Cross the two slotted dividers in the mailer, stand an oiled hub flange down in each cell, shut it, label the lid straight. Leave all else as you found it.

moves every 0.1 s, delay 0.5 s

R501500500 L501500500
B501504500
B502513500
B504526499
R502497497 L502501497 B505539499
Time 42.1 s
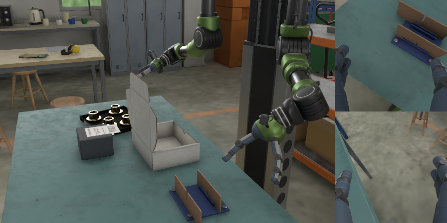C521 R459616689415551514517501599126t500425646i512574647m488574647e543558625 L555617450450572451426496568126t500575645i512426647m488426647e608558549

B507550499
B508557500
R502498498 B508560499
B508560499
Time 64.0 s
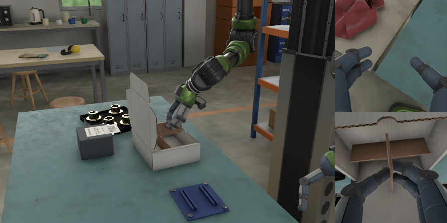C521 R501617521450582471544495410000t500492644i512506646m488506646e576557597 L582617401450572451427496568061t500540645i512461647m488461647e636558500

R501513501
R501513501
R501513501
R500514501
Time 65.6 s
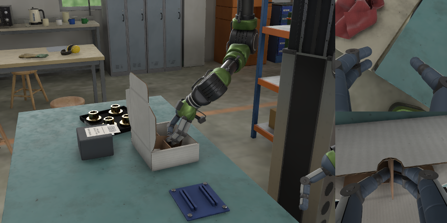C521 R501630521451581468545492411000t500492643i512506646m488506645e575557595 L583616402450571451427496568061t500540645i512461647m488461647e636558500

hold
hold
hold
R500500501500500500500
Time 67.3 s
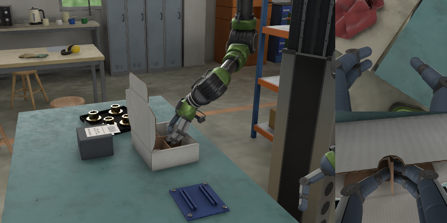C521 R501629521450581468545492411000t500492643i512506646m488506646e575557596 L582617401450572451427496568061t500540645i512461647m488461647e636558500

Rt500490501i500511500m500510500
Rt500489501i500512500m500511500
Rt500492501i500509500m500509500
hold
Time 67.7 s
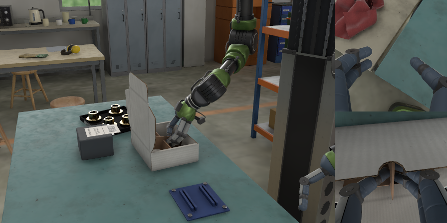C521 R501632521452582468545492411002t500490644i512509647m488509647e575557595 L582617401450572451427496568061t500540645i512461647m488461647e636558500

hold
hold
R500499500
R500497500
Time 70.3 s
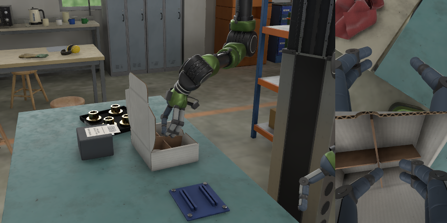C521 R498620514473590467548483414025t500479645i512521647m488521647e572558588 L582617401450572451427496568061t500540645i512461647m488461647e636558500

R502511499
R502509500t500497502
Rt500496502
hold
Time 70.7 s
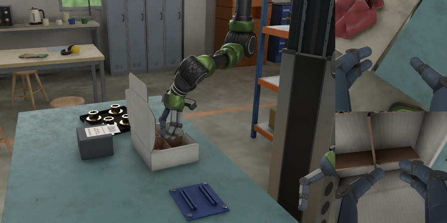C521 R498622514475591467548482414024t500480645i512521647m488521647e571558586 L582617402450572451427496568061t500540645i512461647m488461647e636558500

hold
R501494502t500496501
R501485503t500495501
R500479502
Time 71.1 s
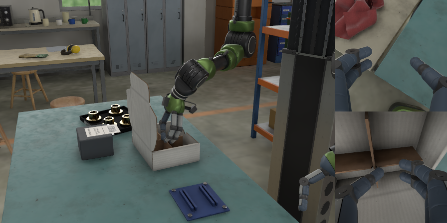C521 R498624513475591467549483414024t500480645i512521647m488521647e570558586 L582617401450572451427496568061t500540645i512461647m488461647e636558500

R500478502t500501500
hold
R501493501t500502499
hold
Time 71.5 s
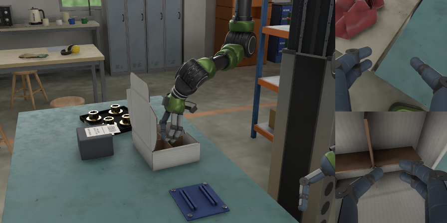C521 R498623513475591468548483414027t500476646i512521647m488521647e571558586 L582617401450572451427496568061t500540645i512461647m488461647e636558500

R500499501
hold
hold
R492498512501497500500t500492500i500509500m500509500
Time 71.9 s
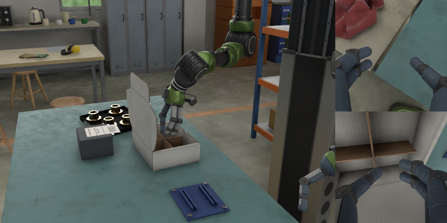C521 R498617514475591467548482414026t500477646i512521647m488521647e571558587 L582617401450572451427496568061t500540645i512461647m488461647e636558500

R482496525502493500500t500483500i500517500m500517500
R469494542504489500500t500484500i500516500m500517500
R461493554504486501500m500511500
R455494563505486501500
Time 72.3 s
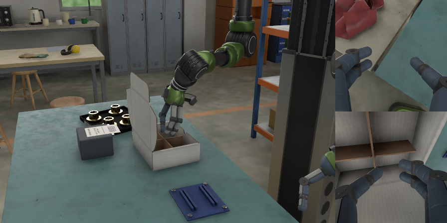C521 R498617514475591467548482414026t500478645i512521647m488521647e571558587 L582617401450572451427496568061t500540645i512461647m488461647e636558500

R452496568505486501500
R451499571505488501500
R449501571504489501500
R446503568504490501500
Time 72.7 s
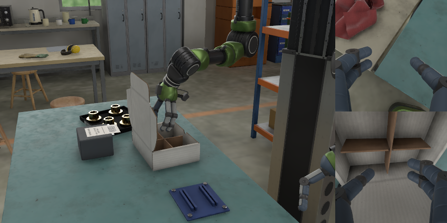C521 R489615525480592468558485420059t500461645i512537647m488537647e574558588 L582617401450572451427496568061t500540645i512461647m488461647e636558500

R442504564504490501500
R437505560504491501500
R434507557503492501500
R432508554503492501500
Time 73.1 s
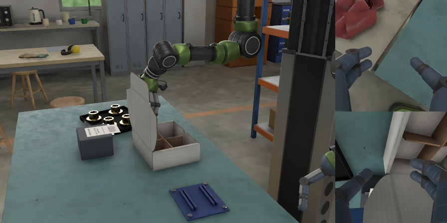C521 R472615548484594469570488429061t500460645i512538647m488539647e573558585 L582617401450572451427496568061t500540645i512461647m488461647e636558500

R432508551503492501500
R435507546503493501500
R441506541503494501500
R453505532503495501500
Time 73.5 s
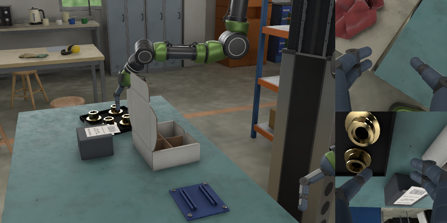C521 R451617569488595471577491437061t500460645i512538647m488539647e557558582 L582617401450572451427496568061t500540645i512461647m488461647e636558500

R467503522
R482501512
R493499505
hold
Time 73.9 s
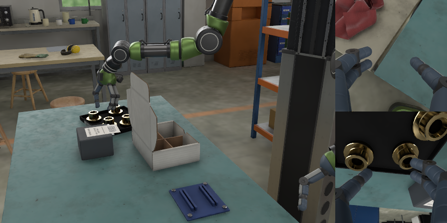C521 R428620585490596473583493444061t500460645i512538647m488539647e534552585 L582617402450572451427496568061t500540645i512461647m488461647e636558500

hold
hold
hold
hold
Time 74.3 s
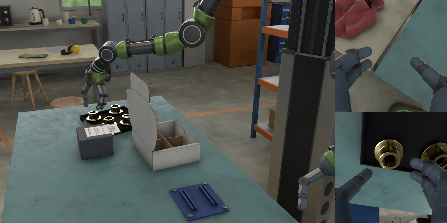C521 R419622591490596474584494446061t500460645i512538647m488539647e523547587 L582617402450572451427496568061t500540645i512461647m488461647e636558500

hold
R502499499
hold
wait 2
R501509499500499500500t500504500i500496500m500496500
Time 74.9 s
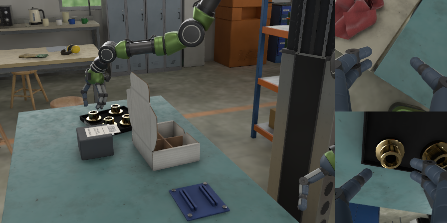C521 R419621591490596475584495446061t500460645i512538647m488539647e523547587 L582617402450572451427496568061t500540645i512461647m488461647e636558500

R502519498t500505500i500495500m500495500
R502524498t500505500i500495500m500495500
R502521499t500505500i500495500m500495500
R501513500t500505500i500495500m500495500
Rt500505500i500495500m500495500
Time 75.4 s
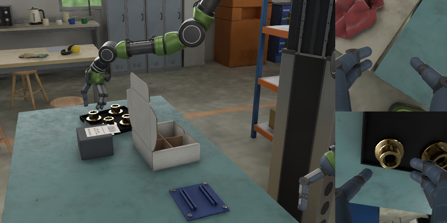C521 R419622591490596475584495446061t500460645i512538647m488539647e523547587 L582617402450572451427496568061t500540645i512461647m488461647e636558500

Rt500505500i500495500m500495500
Rt500505500i500494500m500494500
Rt500505500i500494500m500494500
Rt500499500i500494500m500494500
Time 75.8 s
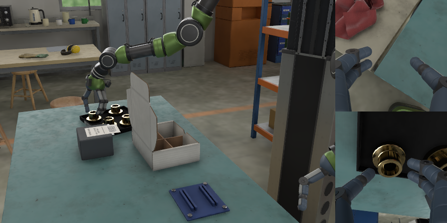C521 R419629590490596474585494447049t500466645i512532647m488533647e521545587 L582617402450572451427496568061t500540645i512461647m488461647e636558500

Ri500499500m500494500
Rt500506499i500495499m500496499
Rt500520494i500488496m500489496
Rt500525491i500484494m500486494
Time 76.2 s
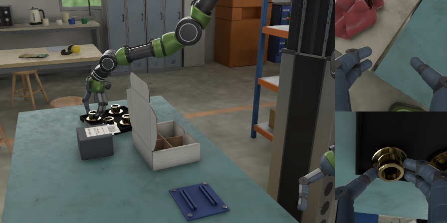C521 R419630590490596474585495447038t500472645i512526647m488527647e520545587 L582617402450572451427496568061t500540645i512461647m488461647e636558500

Rt500522492m500485495
Ri500483495m500484495
hold
hold
R502498500
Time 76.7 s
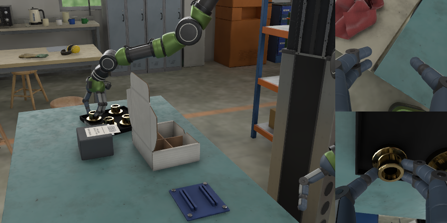C521 R419630590490596474585495447033t500474645i512524647m488523646e520545587 L582617402450572451427496568061t500540645i512461647m488461647e636558500

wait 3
R503485500
R506472497
R518461489500500500500t500522492i500481494m500483494
R533456479t500525490i500479492m500480493
R550460469500500499500t500528489i500477491m500478492
R560466463499500498500t500529488i500476491m500477492
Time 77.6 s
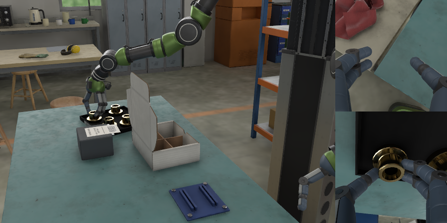C521 R419630590490596474585494447032t500474645i512524647m488523646e521546587 L582617402450572451427496568061t500540645i512461647m488461647e636558500

R567476460
R569482459
R570488458500499499500
R569491456
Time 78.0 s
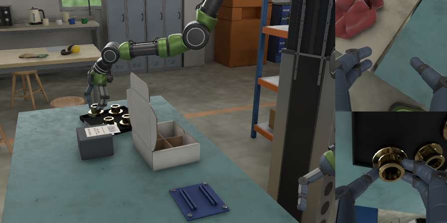C521 R426618586490596475584494447032t500474645i512524647m488523646e535552584 L582616402450572451427496568061t500540645i512461647m488461647e636558500

R565494452
R560496446
R549500438499500500500
R538503432499500501500
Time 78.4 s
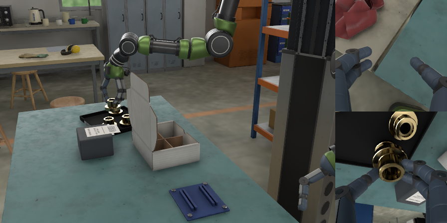C521 R449610572492596474584493447032t500475645i512524647m488523646e557558582 L582617402450572451427496568061t500540645i512461647m488461647e636558500

R525505432
R516506437499500501500
R509505450499500501500
R507504464
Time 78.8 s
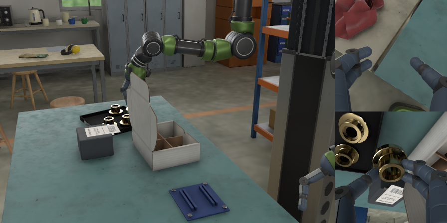C521 R471609555492596475585493447032t500475645i512524647m488523646e574558585 L582617402450572451427496568061t500540645i512461647m488461647e636558500

R504501480500500501500
R503499491
hold
R501498500499500500500
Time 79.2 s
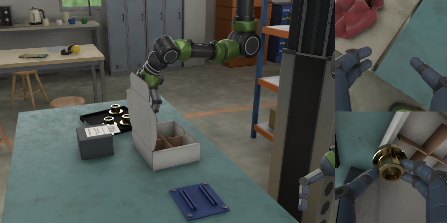C521 R479611533491596475585494447032t500475645i512524647m488523646e571558585 L582617401450572451427496568061t500540645i512461647m488461647e636558500

R500499501
hold
hold
R501508501
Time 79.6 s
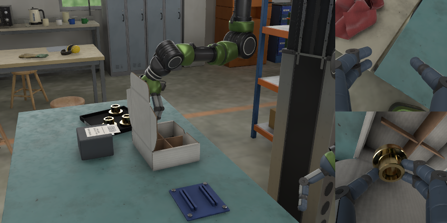C521 R481612526490596475584495447032t500475645i512524647m488523646e569558584 L582617401450572451427496568061t500540645i512461647m488461647e636558500

R501518501
R501528501
R501531501
R501531501
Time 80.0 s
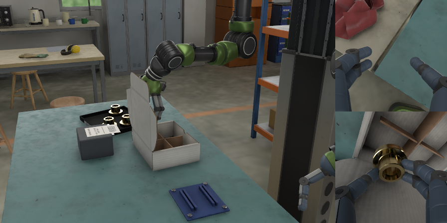C521 R481612526490596474584495447032t500475645i512524647m488523646e569558584 L582617401450572451427496568061t500540645i512461647m488461647e636558500

R501528501
R501521501
R501515501
R501508501
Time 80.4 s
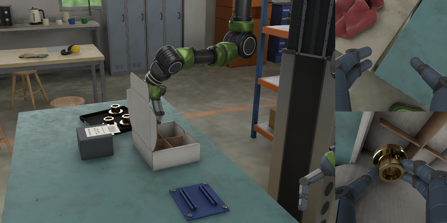C521 R481619526490596474584494447032t500475645i512524647m488523646e569558583 L582617401450572451427496568061t500540645i512461647m488461647e636558500

hold
hold
hold
Rt500515495i500487496m500488496
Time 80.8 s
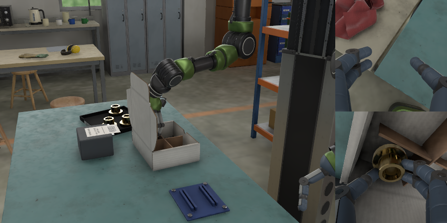C521 R481629526490596474585494447032t500475645i512524647m488523646e568558583 L582617401450572451427496568061t500540645i512461647m488461647e636558500

Rt500501500i500499500m500499500
R501496501t500499500i500501500m500501500
R501492501t500498500i500503500m500503500
R501482501t500498500i500503500
R501473501m500502500
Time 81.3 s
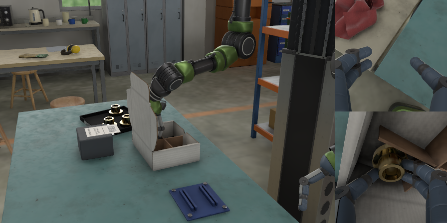C521 R481630526490596474584494447032t500474645i512524647m488523646e568558583 L582617401450572451427496568061t500540645i512461647m488461647e636558500

R500467501i500502500m500502500
R500467500m500503500
R500476500
hold
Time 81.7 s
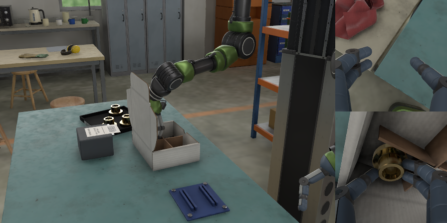C521 R481629526490596474585495447038t500471645i512527647m488526647e568558583 L582617401450572451427496568061t500540645i512461647m488461647e636558500

R501496501
hold
hold
hold
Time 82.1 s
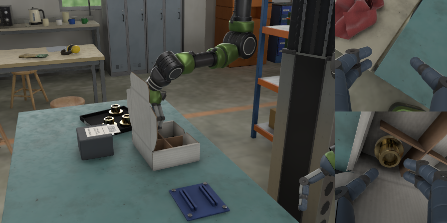C521 R480618526490596474584495447041t500471645i512529647m488528647e569558584 L582617401450572451427496568061t500540645i512461647m488461647e636558500

hold
R500500501
hold
R499500501
R500500501
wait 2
R502498512500501500500t500491501i500509500m500508500
R502496525t500489501i500510500m500510500
